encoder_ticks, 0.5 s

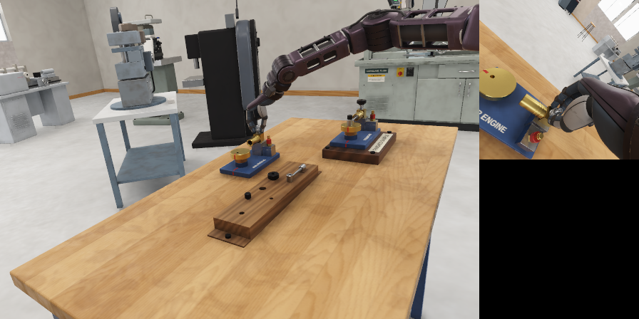R joints 99 56 -121 67 74 -44 51, 607 -434 99, 0 0 -100, 89 -45 0, 10, tips 13 28 105, 20 51 105, 5 49 105, -8 35 50, -18 34 45. Torso joints 677. Camera 504 569 379, 16 -92 -35, -99 -13 -10
3178,2684,677,2812,2895,1553,2631,10,13,28,105,20,51,105,5,49,105,-8,35,50,-18,34,45,677

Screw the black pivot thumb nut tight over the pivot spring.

3206,2699,685,2856,2890,1526,2620,53,13,6,105,20,71,105,5,72,105,-8,35,52,-18,34,47,677
